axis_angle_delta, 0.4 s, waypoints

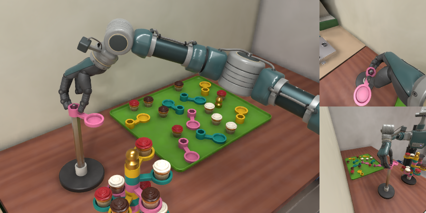R 765 -253 253, 4 39 -92, 93 -35 -11, 26, tips 15 27 124, 23 68 125, 7 68 124, -10 43 56, -22 41 51. Base. Camera 430 473 778, 13 -82 -56, -98 -18 4

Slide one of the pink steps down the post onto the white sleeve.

position: 0.0 0.0 -12.2; rotation: 0.85 -0.53 -0.01 1.1; gripper: 1.1; thumb: 0.1 1.7 -0.5; index: -0.1 -0.8 -0.2; middle: -0.1 -0.8 -0.3; ring: 0.0 0.0 0.0; little: 0.0 0.0 0.0
base: 0.0 0.0 0.0
